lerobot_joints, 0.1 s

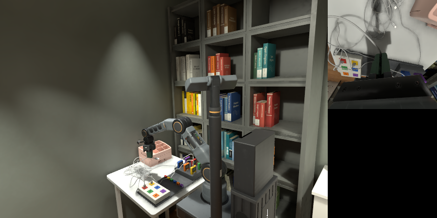R joints -5 35 78 0 67 -19, 591 51 161, 0 0 -100, 42 -91 0, 3. Torso joints 400. Base. Camera -495 832 762, 74 -65 -18, -67 -74 -6
{"j1.pos": -5.5, "j2.pos": 35.2, "j3.pos": 78.1, "j4.pos": 0.1, "j5.pos": 66.8, "j6.pos": -19.2, "grip.pos": 3, "t1.pos": 399.9, "forward.pos": 0.0, "left.pos": 0.0, "turn_left.pos": 0.0}

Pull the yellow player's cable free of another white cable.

{"j1.pos": -5.5, "j2.pos": 35.1, "j3.pos": 78.2, "j4.pos": 0.0, "j5.pos": 66.8, "j6.pos": -19.3, "grip.pos": 1, "t1.pos": 399.9, "forward.pos": 0.0, "left.pos": 0.0, "turn_left.pos": 0.0}
